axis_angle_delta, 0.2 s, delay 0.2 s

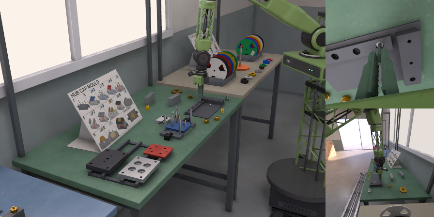R 721 -118 50, 0 0 -100, -72 -69 0, 7. Base. Camera 1512 1757 788, -27 -89 -37, -96 29 -2

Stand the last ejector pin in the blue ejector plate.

position: 0.0 0.0 1.3; gripper: 0.0
base: 0.0 0.0 0.0
